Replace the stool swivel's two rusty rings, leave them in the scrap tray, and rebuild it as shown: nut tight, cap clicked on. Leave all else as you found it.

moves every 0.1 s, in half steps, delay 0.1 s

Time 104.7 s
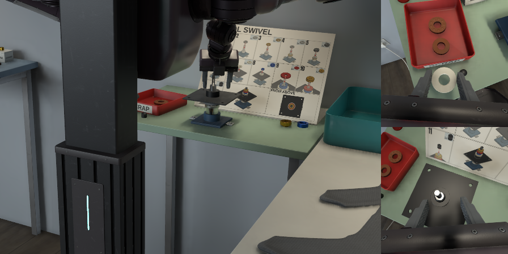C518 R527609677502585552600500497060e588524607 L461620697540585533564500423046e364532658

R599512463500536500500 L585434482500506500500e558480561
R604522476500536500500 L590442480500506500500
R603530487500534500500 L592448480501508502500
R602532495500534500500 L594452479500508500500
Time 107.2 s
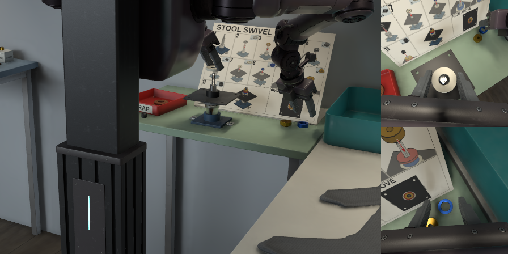C518 R593628679539585535567500426052e595533595 L523596684545585527551500414046e422520685

R499516498 L497508499
R499532498 L497520499
R497536499 L500538500
R496528501500500500472 L500550500
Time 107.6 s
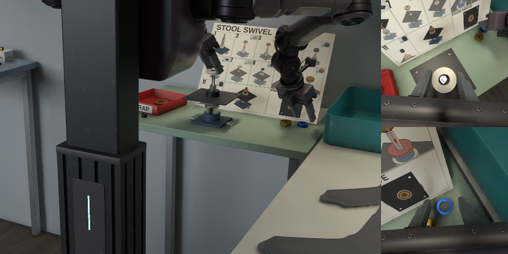C518 R593634679539585535567500426052e595535596 L523600684545585527551500414046e422522685

R497516499 L497550499
R497504499 L497538499
L497526497
L495520497500500500519
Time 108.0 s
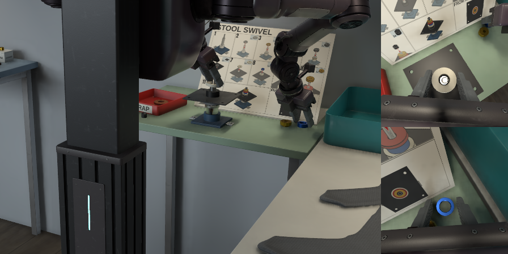C518 R593636679539585535567500426033e594537596 L523610684545585527551500414047e423527686

L497512499
hold
hold
L497500499
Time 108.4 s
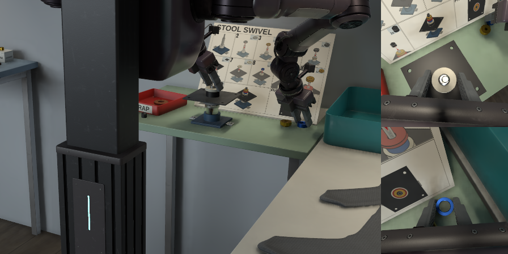C518 R593636679539585535567500426033e594537596 L523611684545585527551500414065e423528686

R499494498
R497490499
R497478499 L492488496
R491464499500496500500e502480499 L482480496
